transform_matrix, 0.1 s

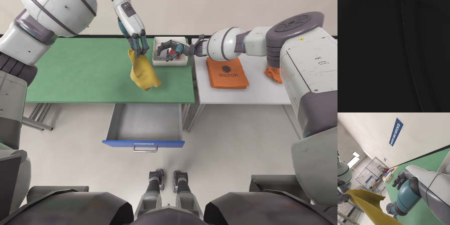R 735 31 1054, -65 75 -12, 75 66 6, 60, tips 21 17 153, 30 98 154, 5 98 154. L 584 142 1183, 6 6 -100, 68 73 9, 0, tips 19 -51 153, 31 -67 155, 5 -66 154. Base. Head 0 63. Camera 111 0 1514, 45 0 -89, 0 -100 0
right matrix: -0.126 0.746 -0.653 0.735 0.051 0.663 0.747 0.031 0.991 0.061 -0.121 1.054; gripper: 0.060; thumb: 0.021 0.017 0.153; index: 0.030 0.098 0.154; middle: 0.005 0.098 0.154
left matrix: -0.731 0.680 0.060 0.584 0.682 0.728 0.063 0.142 -0.001 0.087 -0.996 1.183; gripper: 0.000; thumb: 0.019 -0.051 0.153; index: 0.031 -0.067 0.155; middle: 0.005 -0.066 0.154
base: 0.000 0.000 0.000
head: 0.001 1.099

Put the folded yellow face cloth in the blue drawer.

right matrix: -0.073 0.733 -0.677 0.740 0.026 0.680 0.733 0.046 0.997 0.036 -0.069 1.055; index: 0.030 0.097 0.154; middle: 0.005 0.097 0.154
left matrix: -0.659 0.750 0.063 0.580 0.752 0.656 0.057 0.143 0.001 0.084 -0.996 1.183; thumb: 0.025 -0.083 0.138; index: 0.029 -0.044 0.144; middle: 0.007 -0.056 0.148
